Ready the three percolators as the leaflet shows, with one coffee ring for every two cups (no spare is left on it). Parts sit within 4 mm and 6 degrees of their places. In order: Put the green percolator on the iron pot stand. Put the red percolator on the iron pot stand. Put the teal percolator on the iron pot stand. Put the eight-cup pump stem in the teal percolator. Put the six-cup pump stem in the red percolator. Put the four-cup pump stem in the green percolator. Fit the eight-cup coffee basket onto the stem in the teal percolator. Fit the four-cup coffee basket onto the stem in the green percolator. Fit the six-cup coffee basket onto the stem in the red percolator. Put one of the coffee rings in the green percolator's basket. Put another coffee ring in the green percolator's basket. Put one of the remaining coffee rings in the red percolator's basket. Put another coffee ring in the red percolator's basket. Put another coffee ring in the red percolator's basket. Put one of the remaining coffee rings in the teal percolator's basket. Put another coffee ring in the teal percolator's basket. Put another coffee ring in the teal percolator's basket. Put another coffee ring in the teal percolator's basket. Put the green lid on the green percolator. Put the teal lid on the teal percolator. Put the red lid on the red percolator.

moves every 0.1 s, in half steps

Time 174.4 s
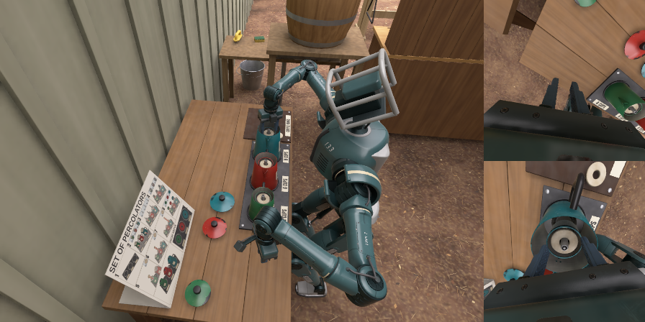C546 R535735527500600500594500535062e583683585 L519725356500600500475500597023e582692321

R500496500
R500480500
R500464504
R500456526
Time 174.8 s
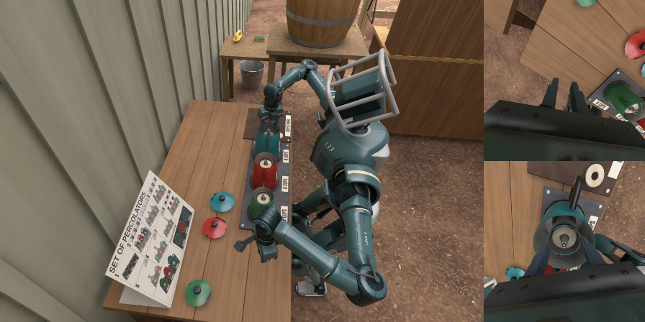C546 R535732527500600500594500535060e584682585 L519725356500600500475500597023e582692321

R502462553500500500509
R503480581
R506498600
R505512606
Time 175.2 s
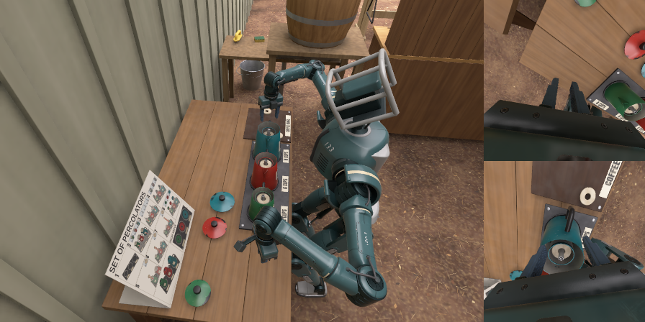C546 R535726540500600500594500535069e595685588 L519725356500600500475500597023e582692321

R505522606
R505530606
R506536604
R505542602
